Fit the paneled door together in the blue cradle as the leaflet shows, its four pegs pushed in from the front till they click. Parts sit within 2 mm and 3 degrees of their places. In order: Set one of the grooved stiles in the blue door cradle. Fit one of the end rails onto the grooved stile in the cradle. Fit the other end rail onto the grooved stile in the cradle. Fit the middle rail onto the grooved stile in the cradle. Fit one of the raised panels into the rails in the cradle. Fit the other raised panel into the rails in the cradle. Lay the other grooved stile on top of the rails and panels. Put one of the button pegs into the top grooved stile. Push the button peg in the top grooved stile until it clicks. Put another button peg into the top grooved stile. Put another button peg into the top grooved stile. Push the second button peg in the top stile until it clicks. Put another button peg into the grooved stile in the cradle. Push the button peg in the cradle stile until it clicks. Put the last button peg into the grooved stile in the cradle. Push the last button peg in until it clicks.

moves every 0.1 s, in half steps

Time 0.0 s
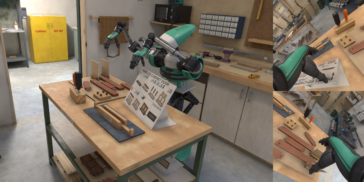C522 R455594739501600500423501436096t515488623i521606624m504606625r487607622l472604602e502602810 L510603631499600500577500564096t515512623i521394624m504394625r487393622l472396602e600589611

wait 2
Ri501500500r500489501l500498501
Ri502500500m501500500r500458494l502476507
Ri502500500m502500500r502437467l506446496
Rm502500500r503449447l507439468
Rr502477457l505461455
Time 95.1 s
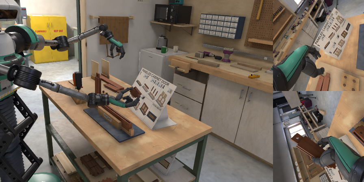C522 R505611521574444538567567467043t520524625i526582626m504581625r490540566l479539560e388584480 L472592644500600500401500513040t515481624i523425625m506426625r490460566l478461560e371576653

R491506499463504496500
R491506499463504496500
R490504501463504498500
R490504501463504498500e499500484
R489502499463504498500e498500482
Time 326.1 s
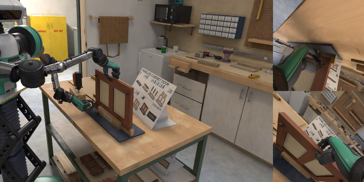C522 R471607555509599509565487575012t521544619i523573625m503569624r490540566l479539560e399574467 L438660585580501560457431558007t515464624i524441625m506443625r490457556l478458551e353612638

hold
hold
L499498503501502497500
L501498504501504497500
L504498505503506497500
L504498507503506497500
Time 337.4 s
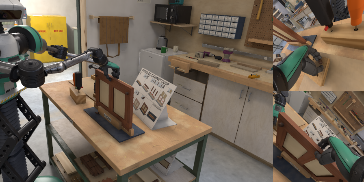C522 R471607555509599509565487575012t521544619i523573625m503569624r490540566l479539560e399574467 L438662644500600500513500599023t515472624i524434625m506434625r490459565l479461559e369591646

hold
hold
hold
hold
hold
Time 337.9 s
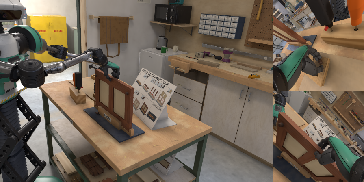C522 R471607555509599509565487575012t521544619i523573625m503569624r490540566l479539560e399574467 L438662644500600500513500599024t515473624i524434625m506434625r490459566l479461559e369591646

hold
L500496500
L500486500
L500474500
L498464501
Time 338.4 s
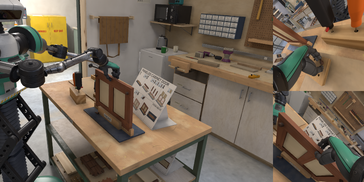C522 R471607555509599509565487575012t521544619i523573625m503569624r490540566l479539560e399574467 L438659644500600500513500599024t515473624i524434625m506434625r490459566l479461559e369590647

L497458499
L498460501
L499468498
L499482498
hold
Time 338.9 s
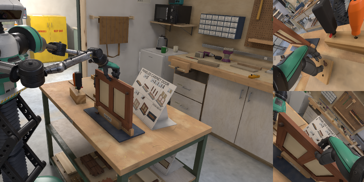C522 R471607555509599509565487575012t521544619i523573625m503569624r490540566l479539560e399574467 L438651644500600500513500599024t515473624i524434625m506434625r490459566l479461559e367586649

hold
hold
Lt500504501i500494501m499503498
Lt499516503i498481503m499515486
Lt500529502i497469501m499521469
Lt500533498i494470497m500519460
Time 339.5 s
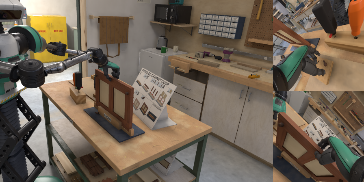C522 R471607555509599509565487575012t521544619i523573625m503569624r490540566l479539560e399574467 L438651644500600500513500599049t515494627i521408628m505453602r490459566l479461559e367586649

Lt500524496i494480495m501508469
Lt500513497i495491497m501500482
Lm501499492
Lm500499495
Lm500500498
Lt500494502i500502501
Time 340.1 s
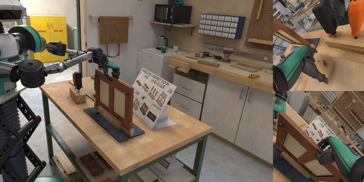C522 R471607555509599509565487575012t521544619i523573625m503569624r490540566l479539560e399574467 L438651644500600500513500599072t515512623i515395624m506456574r490459566l479461559e367586649

L501500502499494503500t500488501i499507501
L501500504497486505500t500484501i500512501
L501500504494480508500i500512501
L501502504492474509500t500490500i500512500
L502502506491470510500t500488500i500512500
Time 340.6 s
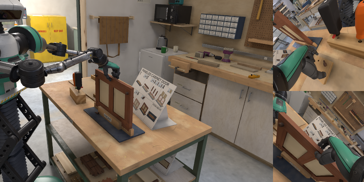C522 R471607555509599509565487575012t521544619i523573625m503569624r490540566l479539560e399574467 L438651645495600496499504600047t515495624i515410626m506456575r490459566l479461559e367587649

L501502508491468511500t500487500i500511500
L500502506491466511500t500489500i500512500
L500502506491466511500t500495500i500507500
L501502508489466512500t501494499i501508499m500500499
L501502508489466512500t500502500i500501500m500501500
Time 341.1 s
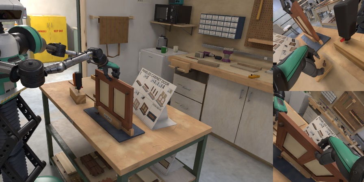C522 R471607555509599509565487575012t521544619i523573625m503569624r490540566l479539560e399574467 L438652646487598483468512594024t515480624i515426625m506456574r490459566l479461559e366588649

L501504508491466511500t500498500i500503500
L501502508491466511500t500490498i500511498m500500499r500500499
L500502506491466511500t500499500i500501500m500499500r500500501
L500504506491468511500t500496499i500504499r500501500
L498504507489468512500t499503501i499496501m500500501r500500501e488490508
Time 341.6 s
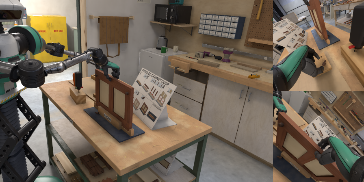C522 R471607555509599509565487575012t521544619i523573625m503569624r490540566l479539560e399574467 L438653648484594471441514580017t515476624i516432625m506456574r490460566l479461559e363588650

L499504509489466512500t500501501
L501502508491466511500
L500502506491466511500t500501500i500499500
L498502507491466511500
L498504507489466512500
